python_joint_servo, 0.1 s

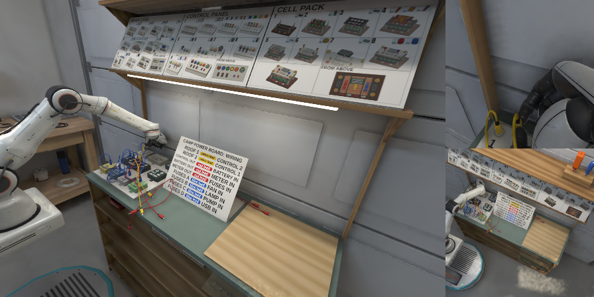R joints 7 40 85 -101 -47 142, 787 111 84, -7 57 -82, 99 14 1, 0, tips 22 51 154, 26 78 157, 9 64 89, -14 61 79, -31 60 72. Torso joints 489. Base. Camera -6 -978 662, 78 48 -40, 55 -83 6
arm.servo_j([0.116, 0.695, 1.476, -1.770, -0.827, 2.485])
arm.gripper.move(0.000)
arm.move_thumb(0.022, 0.051, 0.154)
arm.move_index(0.026, 0.078, 0.157)
arm.move_middle(0.009, 0.064, 0.089)
arm.move_ring(-0.014, 0.061, 0.079)
arm.move_little(-0.031, 0.060, 0.072)
torso.move(0.489)
base.move(0.000, 0.000, 0.000)

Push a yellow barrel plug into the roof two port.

arm.servo_j([0.115, 0.694, 1.476, -1.771, -0.825, 2.485])
arm.move_thumb(0.025, 0.058, 0.151)
arm.move_index(0.027, 0.070, 0.153)
arm.move_middle(0.009, 0.064, 0.088)
arm.move_little(-0.030, 0.059, 0.072)
